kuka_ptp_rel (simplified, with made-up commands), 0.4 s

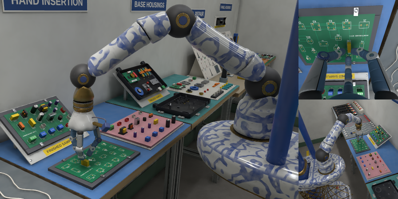R joints -42 52 9 76 -9 52 -14, 441 419 39, 0 0 -100, 38 92 1, 17, tips 0 -17 147, 14 8 147, -14 8 147. Torso joints 509. Base. Camera -248 958 510, 60 -74 -31, -77 -64 5

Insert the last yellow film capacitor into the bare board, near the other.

PTP_REL {A1 4.64, A2 -7.95, A3 -2.96, A4 12.77, A5 3.16, A6 -5.01, A7 6.64}
GRIP(17.5)
SET_middle({middle_x -1.6, middle_y 0.4, middle_z 0.0})
